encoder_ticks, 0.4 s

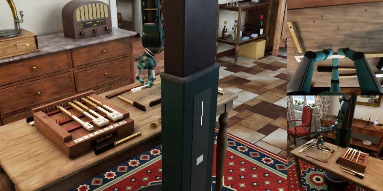R joints 56 3 78 38 -96 70, 293 -200 67, 0 0 -100, -60 -80 0, 17, tips 0 -15 152, 14 8 153, -16 9 153. Torso joints 835. Base. Camera -769 934 680, 64 -66 -40, -73 -68 -3
2689,2085,2940,2476,958,2843,17,0,-15,152,14,8,153,-16,9,153,835,0,0,2048

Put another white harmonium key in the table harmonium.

2636,2043,3027,2470,902,2841,1,0,-14,152,12,9,152,-12,6,152,835,0,0,2048
